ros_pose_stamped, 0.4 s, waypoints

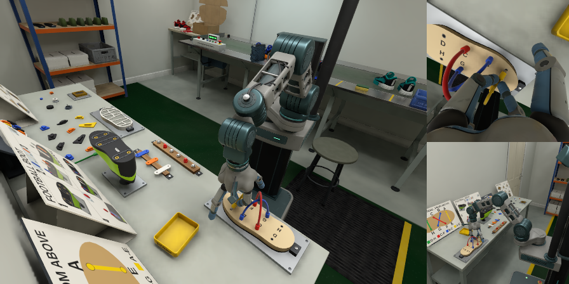R 574 117 69, -17 7 -98, -39 -92 1, 2, tips 0 -10 160, 97 0 156, 0 12 159, -97 0 156. Base. Camera 1034 288 609, -70 -43 -57, -56 82 7
pose: {position: {x: 0.5744, y: 0.1168, z: 0.0694}, orientation: {x: -0.976, y: 0.199, z: 0.089, w: 0.015}}
gripper: {position: 0.0025}
thumb: {thumb_x: 0.0000, thumb_y: -0.0099, thumb_z: 0.1596}
index: {index_x: 0.0969, index_y: 0.0000, index_z: 0.1558}
middle: {middle_x: 0.0000, middle_y: 0.0115, middle_z: 0.1592}
ring: {ring_x: -0.0968, ring_y: 0.0000, ring_z: 0.1559}
base: {forward: 0.0000, left: 0.0000, turn_left: 0.000}

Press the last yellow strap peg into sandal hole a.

pose: {position: {x: 0.5871, y: 0.1121, z: 0.0698}, orientation: {x: -0.976, y: 0.199, z: 0.087, w: 0.016}}
gripper: {position: 0.0000}
thumb: {thumb_x: 0.0000, thumb_y: 0.0110, thumb_z: 0.1478}
index: {index_x: 0.0974, index_y: 0.0000, index_z: 0.1559}
middle: {middle_x: 0.0000, middle_y: -0.0164, middle_z: 0.1419}
base: {forward: -0.0002, left: 0.0000, turn_left: 0.000}
